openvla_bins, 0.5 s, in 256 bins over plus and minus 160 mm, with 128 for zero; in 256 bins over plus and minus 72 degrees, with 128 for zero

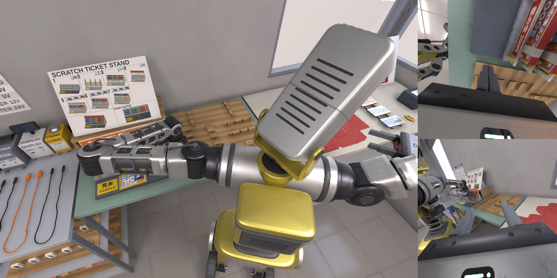R 577 0 717, -87 -34 34, 48 -67 57, 60. L -139 74 958, 1 60 80, -32 -75 57, 1. Base. Camera 852, -3 -66 -75

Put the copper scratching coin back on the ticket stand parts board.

128 128 128 128 128 128 140 219 107 153 132 127 129 1 128 128 128
